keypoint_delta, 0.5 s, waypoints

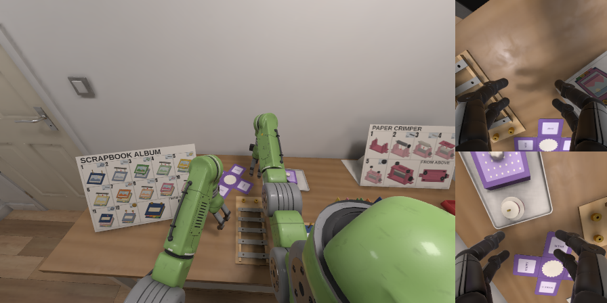R 150 579 570, -1 100 -1, -37 -1 -93, 82, tips 18 -50 147, 18 47 147, -18 47 147, -18 -47 147. L -60 580 318, 0 100 0, -85 0 53, 76, tips 18 46 147, 18 -46 147, -18 -46 146, -18 46 146. Base. Camera 650, 0 64 77, 100 0 0

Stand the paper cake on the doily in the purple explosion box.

R563495513493501498510500501t500503500i500500500m500500500r500499500 L500500500496500503504500498t500500499i500500499m500500500r500500500 B500500500
